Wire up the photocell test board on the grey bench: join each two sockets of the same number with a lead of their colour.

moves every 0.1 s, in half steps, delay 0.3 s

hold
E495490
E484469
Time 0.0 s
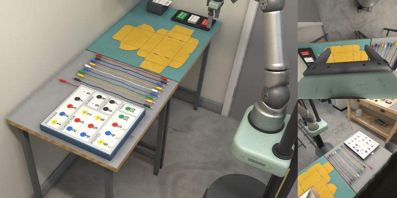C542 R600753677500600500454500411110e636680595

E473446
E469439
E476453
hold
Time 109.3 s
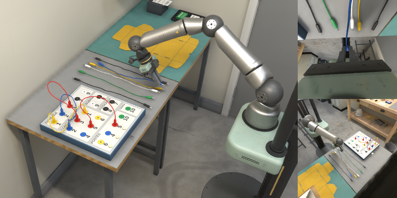C542 R532800607551584479539500592010e585721615

R487438401511500526500e533446474
R485438403509500526500
R485436402509498525500
R477444404509496525500
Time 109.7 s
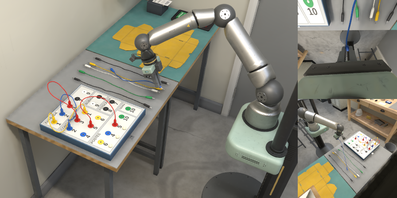C542 R529787585533594487538499593010e593704607

R465456413509496526500
R438478424509496525500
R413502437508496523500
R394520446508494523500
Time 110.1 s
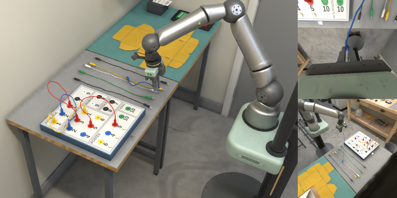C542 R524774564514599495536500593010e599692596

R391522449509492525500
R387524450507494525500
R386526451507494525500
R388526452507494525500
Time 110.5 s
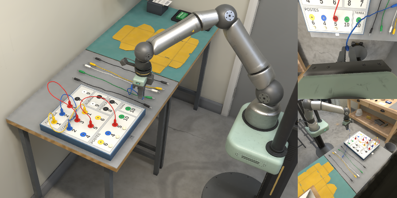C542 R505775550497600501533500595010e589694587

R395528454509494526500
R420536464509496531500
R447546476511496537500
R478552491513498542500
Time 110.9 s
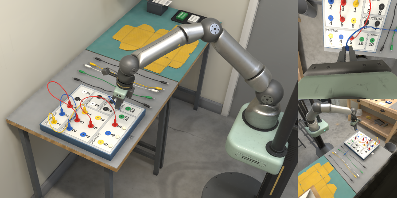C542 R481780539479598506528500596010e574704577

R499556496513500544500e524460460
R511554500510500541500e522462448
R511548500508498535500e514476444
R509542501507498525500
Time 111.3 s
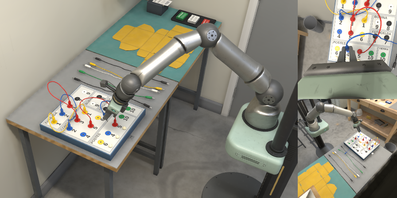C542 R471790534453587513527500596010e571705569

R508536499505500520500
R504530499
R502528499501500504500
R500526500501500502500
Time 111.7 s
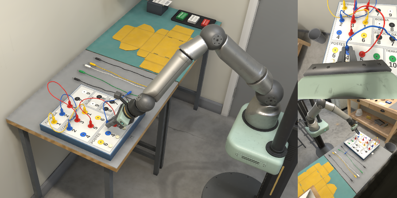C542 R473800534433572517525500597010e574700558

R500522500
R500516500
R501510502
hold
